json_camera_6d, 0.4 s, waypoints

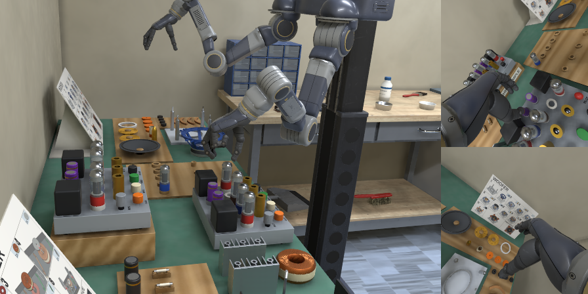R -244 -410 1822, -6 94 33, -97 3 -25, 96, tips 15 -12 123, 21 106 124, 4 106 125, -13 107 122, -28 104 102. L 9 21 1179, -7 94 32, 97 14 -20, 41, tips 15 -19 124, 24 -75 125, 6 -75 125, -10 -41 64, -22 -40 57. Base. Camera 595, 6 -94 -33
{"right": {"position": [-0.244, -0.410, 1.822], "rotation": [0.246, 0.332, -0.911, -0.968, 0.030, -0.250], "gripper": 0.096, "thumb": [0.015, -0.012, 0.123], "index": [0.021, 0.106, 0.124], "middle": [0.004, 0.106, 0.125], "ring": [-0.013, 0.107, 0.122], "little": [-0.028, 0.104, 0.102]}, "left": {"position": [0.009, 0.021, 1.179], "rotation": [0.231, -0.301, 0.925, 0.970, 0.142, -0.197], "gripper": 0.041, "thumb": [0.015, -0.019, 0.124], "index": [0.024, -0.075, 0.125], "middle": [0.006, -0.075, 0.125], "ring": [-0.010, -0.041, 0.064], "little": [-0.022, -0.040, 0.057]}, "base": [0.000, 0.000, 0.000]}

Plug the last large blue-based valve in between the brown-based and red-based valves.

{"right": {"position": [-0.244, -0.410, 1.823], "rotation": [0.246, 0.330, -0.911, -0.968, 0.030, -0.251], "gripper": 0.096, "thumb": [0.015, -0.012, 0.123], "index": [0.021, 0.106, 0.124], "middle": [0.004, 0.106, 0.125], "ring": [-0.013, 0.107, 0.122], "little": [-0.028, 0.104, 0.102]}, "left": {"position": [-0.099, -0.009, 1.272], "rotation": [0.152, -0.311, 0.938, 0.986, 0.108, -0.124], "gripper": 0.041, "thumb": [0.015, -0.019, 0.124], "index": [0.024, -0.074, 0.125], "middle": [0.006, -0.076, 0.125], "ring": [-0.010, -0.040, 0.066], "little": [-0.021, -0.040, 0.059]}, "base": [0.000, 0.000, -0.001]}
